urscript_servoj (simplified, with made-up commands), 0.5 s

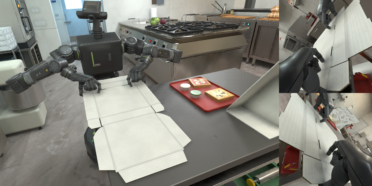R joints 67 60 -45 132 74 -56 -5, 462 -125 869, 35 16 -92, 37 88 29, 43, tips 12 7 116, 15 84 116, 6 44 74, -10 40 66, -21 39 60. L joints 71 60 -50 131 75 -54 -5, 465 118 868, 34 -16 -92, -36 89 -29, 42, tips 11 -7 116, 15 -84 116, 6 -44 75, -10 -40 66, -21 -39 59. Torso joints 145. Base. Camera 1316 -151 1279, -84 28 -46, 35 94 -6
right: servoj([1.1649, 1.0526, -0.7837, 2.2992, 1.2938, -0.9727, -0.0833])
right: rq_move(142)
right: set_thumb([0.012, 0.007, 0.116])
right: set_index([0.015, 0.084, 0.116])
right: set_middle([0.006, 0.044, 0.074])
right: set_ring([-0.010, 0.040, 0.066])
right: set_little([-0.021, 0.039, 0.060])
left: servoj([1.2403, 1.0509, -0.8748, 2.2808, 1.3046, -0.9380, -0.0865])
left: rq_move(142)
left: set_thumb([0.011, -0.007, 0.116])
left: set_index([0.015, -0.084, 0.116])
left: set_middle([0.006, -0.044, 0.075])
left: set_ring([-0.010, -0.040, 0.066])
left: set_little([-0.021, -0.039, 0.059])
set_torso([0.145])
set_base([0.000, 0.000, 0.0000])

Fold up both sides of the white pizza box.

right: servoj([1.3386, 0.8858, -0.9080, 2.3082, 1.1319, -1.3139, 0.0419])
right: rq_move(240)
right: set_thumb([0.017, 0.035, 0.111])
right: set_index([0.018, 0.059, 0.110])
right: set_middle([0.006, 0.044, 0.070])
right: set_ring([-0.010, 0.040, 0.062])
right: set_little([-0.020, 0.039, 0.056])
left: servoj([1.3994, 0.8851, -0.9835, 2.2908, 1.1418, -1.2732, 0.0435])
left: rq_move(237)
left: set_thumb([0.017, -0.035, 0.110])
left: set_index([0.019, -0.060, 0.110])
left: set_middle([0.006, -0.044, 0.070])
left: set_ring([-0.010, -0.040, 0.062])
left: set_little([-0.020, -0.039, 0.056])
set_base([0.000, 0.000, -0.0001])
